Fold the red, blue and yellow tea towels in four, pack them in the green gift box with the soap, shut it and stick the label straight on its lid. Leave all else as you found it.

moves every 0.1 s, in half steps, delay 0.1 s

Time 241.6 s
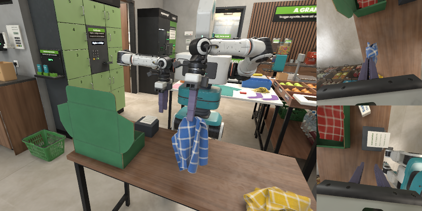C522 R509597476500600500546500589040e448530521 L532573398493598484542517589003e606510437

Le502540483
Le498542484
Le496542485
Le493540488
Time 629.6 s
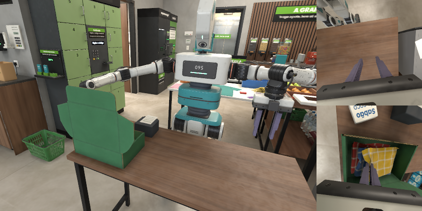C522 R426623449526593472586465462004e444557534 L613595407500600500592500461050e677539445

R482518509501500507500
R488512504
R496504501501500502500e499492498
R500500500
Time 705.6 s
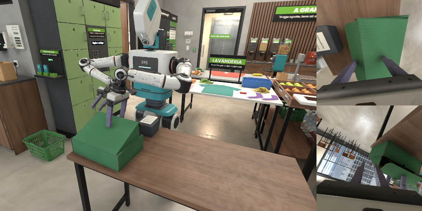C522 R408601489477535409595527486036e361551583 L445606453481598504461496408102e531552459

R532486483516484523500e509462453
R529486482516484523504
R529486482518484524500
R530484484518484524504
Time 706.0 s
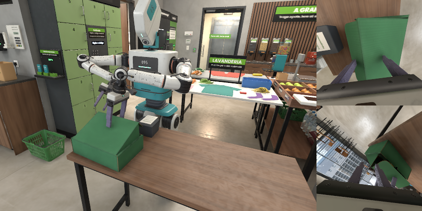C522 R415597485481543412589546503044e363543573 L445606453481598504461496408102e531552459

R530484484516484523500
R529486482516484523504
R529486482516482523500e526448462
R529486482516482523504
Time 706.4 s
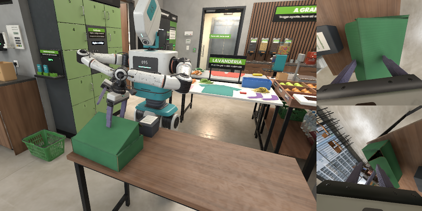C522 R422594481483550415578560520052e367534564 L445606453481598504461496408102e531552459

R532496483516482523500
R536504482516480520503
R536508482516478520500
R535508483516478520504
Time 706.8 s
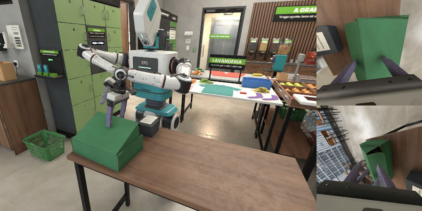C522 R430594476487559420560569541059e375522554 L445606453481598504461496408102e531553459

R536508484516478520500
R536508484514478522503e538464468
R535508483514478522500e541464468
R533510484515478519500e542470472
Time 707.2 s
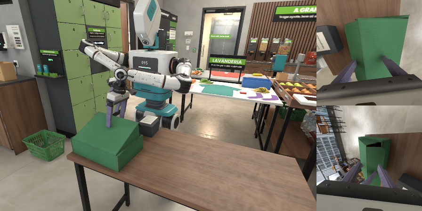C522 R438596473489566426539572558066e384515547 L445606453481598504461496408102e531553459

R517512486509488511500e522486483
R499512486502496503500
R493514488
R492512486
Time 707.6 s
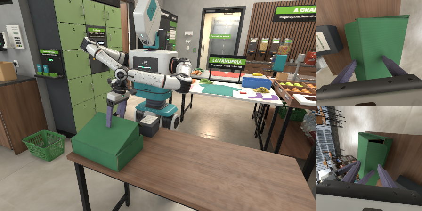C522 R440598470490568428532571563066e387513544 L445606453481598504461496408102e531553459

R493512488500500500500
R494512489
R497508492
hold
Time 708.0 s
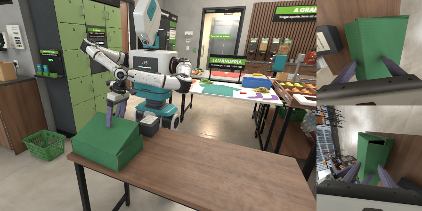C522 R439600468490569428532571563066e386516543 L445606453481598504461496408102e531553459

hold
R498500497
R498502494500502500500
R498504494
R499504496 L499498498
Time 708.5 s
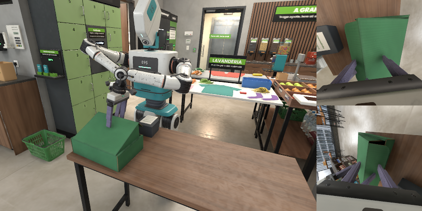C522 R438601467490569428533571563066e387516543 L445606453481598504461496408102e531553459

R499502498 L499482498
L500466500
L501458502
L501458502
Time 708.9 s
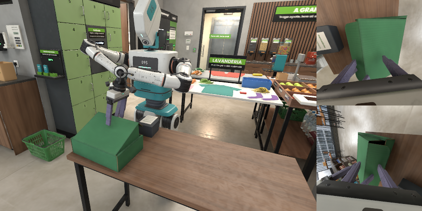C522 R438601467490569428533571563066e387516543 L445602453481598503461496408101e531551459

L501456502e496472498
L499460498500502500478
L492476483496510501500
L485490468490518503460
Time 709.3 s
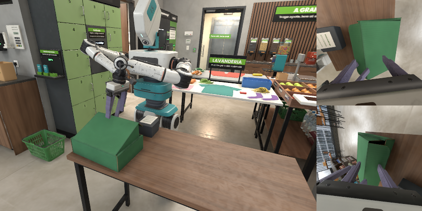C522 R438601467490569428533571563066e387516543 L445592453481598503460495408101e530546458

R499500498 L485498461488520504461
L485498461488520504460
R499498498 L482498461487520505500
R499496498 L482500461487520505490
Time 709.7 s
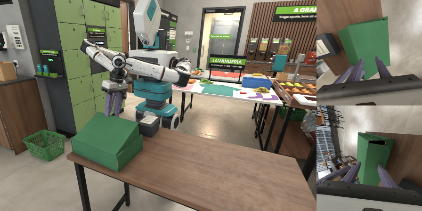C522 R438601467490569428533571563066e387516543 L441591445478598498446486417034e528544459

L479510460487518505500
R499498498 L476522463488514504491
R499498498 L474528464488512504500
R499496498 L476528463487512505492
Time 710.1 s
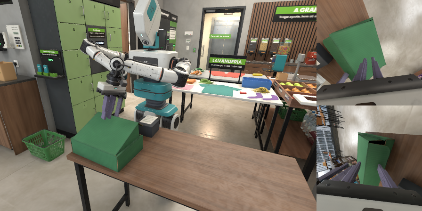C522 R438600467490569428533571563066e387516543 L437594436474596492436477426017e525546459

L476528463487514505500
R502498499 L475526461487514503491
R500498497 L473526463487512503500
R500498497 L476528466488512504500
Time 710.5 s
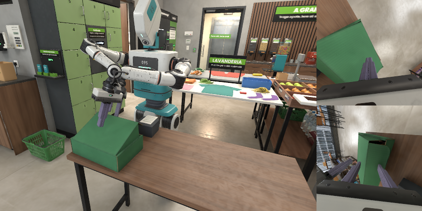C522 R438600467490569428533571563066e387515543 L432599429471595486431469435000e522548460

R499498498 L483528475
R500496500 L489526483497502502500e495508504
L491526489e494504502
R499498498 L491526489
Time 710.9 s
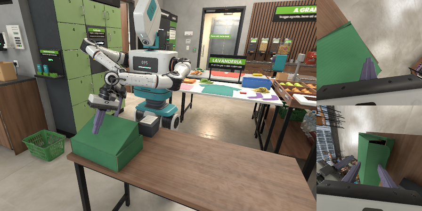C522 R438599466490569428533571563066e387515543 L428605423468593483428464441000e519550461

L491528489
R499498498 L493526488
L497514492
L499504498
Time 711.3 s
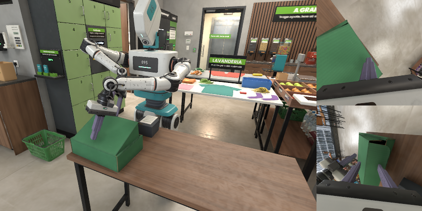C522 R438599466490569428533571563066e387515544 L426611421467593483428464441000e517552462

hold
hold
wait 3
R500502497
hold
